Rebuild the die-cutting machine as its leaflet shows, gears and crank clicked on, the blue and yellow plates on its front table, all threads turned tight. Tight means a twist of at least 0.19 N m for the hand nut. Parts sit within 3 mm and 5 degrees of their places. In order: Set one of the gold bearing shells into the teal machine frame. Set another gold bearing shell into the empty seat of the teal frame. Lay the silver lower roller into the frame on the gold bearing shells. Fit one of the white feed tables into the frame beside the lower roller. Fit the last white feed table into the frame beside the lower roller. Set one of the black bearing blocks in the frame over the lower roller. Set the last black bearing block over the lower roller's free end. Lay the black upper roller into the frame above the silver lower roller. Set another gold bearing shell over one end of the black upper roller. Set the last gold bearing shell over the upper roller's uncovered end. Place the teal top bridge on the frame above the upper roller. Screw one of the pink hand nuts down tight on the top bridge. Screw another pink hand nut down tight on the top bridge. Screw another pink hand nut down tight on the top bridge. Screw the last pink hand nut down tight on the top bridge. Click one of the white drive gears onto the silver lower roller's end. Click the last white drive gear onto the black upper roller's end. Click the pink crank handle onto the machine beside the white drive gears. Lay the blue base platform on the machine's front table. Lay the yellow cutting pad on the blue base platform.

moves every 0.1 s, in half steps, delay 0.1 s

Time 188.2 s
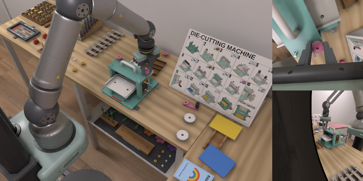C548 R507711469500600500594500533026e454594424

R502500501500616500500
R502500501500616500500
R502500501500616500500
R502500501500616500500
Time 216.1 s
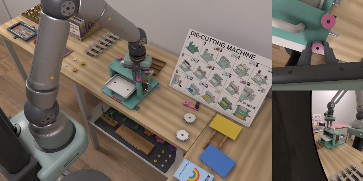C548 R498711458500600500590500457026e447589418

R502500501500614500500
R502498501500614500500
R503498499500614500500
R503498499500614500500
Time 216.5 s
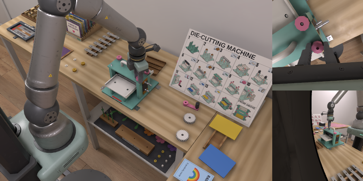C548 R497711458500600500524500403026e444589422

R503498499500614500500
R503498499500614500500
R503498499500614500500
R503498499500614500500
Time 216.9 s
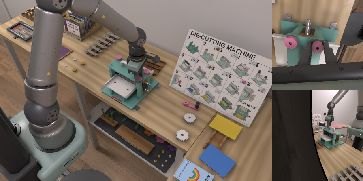C548 R497711458500600500441500419026e441590426

R504498497498614499500
R504498497498614499500
R502498496498614499500
R502498496498614499500
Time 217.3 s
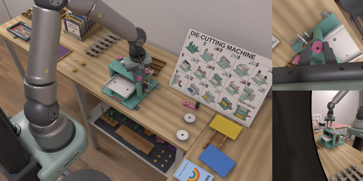C548 R498711459500600500400500494026e437591431

R501498498500612500500
R501498498500614500500
R501498498498614499500
R501498498500596500500
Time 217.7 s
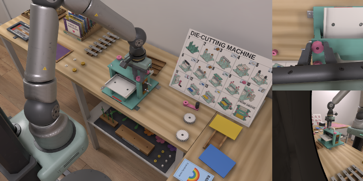C548 R498711458500600500431500573026e432593438

R501498498500552500500
hold
hold
R501498498500450500510
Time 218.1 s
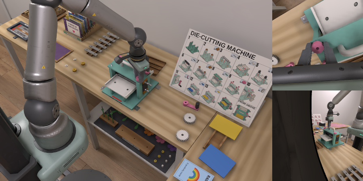C548 R498711458500600500449500586026e431594439

R501498498500400500507
R498498499498384499500
R497500501498384499500
R500502500499384502500
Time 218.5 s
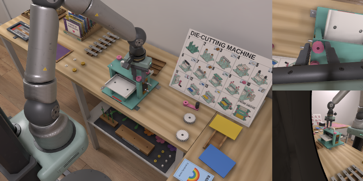C548 R498711458501600500402501522033e435592433

R503500499499384502500
R500500500500384500500
R497500501502384501500
R500500500502384501500
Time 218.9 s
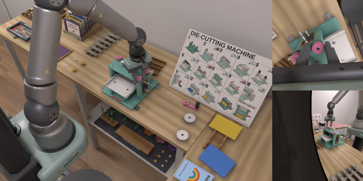C548 R498711458500600500422500437033e440590427

R500500500500384500500
R500500500500384500500
R500500500500384500500
R501500498500384500500
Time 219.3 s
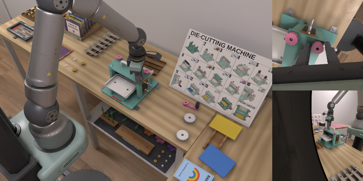C548 R498711458500600500500500400033e443589422

R500500500500384500500
R500500500500384500500
R500500500500384500500
R500500500500384500500
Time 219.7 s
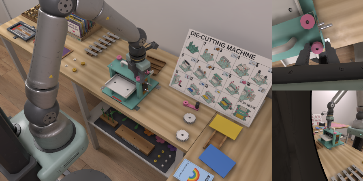C548 R498711458500600500578500438033e447589418

R500500500500384500500
R500500500500384500500
R500500500500384500500
R500502500500384500500
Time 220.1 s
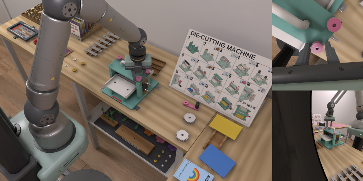C548 R498711458500600500598500522033e450589414

R500502500500382500500
R500500500500384500500
R500500500500400500488
R500500500500482500500
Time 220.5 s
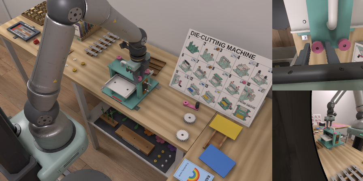C548 R498711458500600500548501588025e454590410

R500500500500572500500
R500500500500610500500
R500500500500616500500
R502500501500618500500
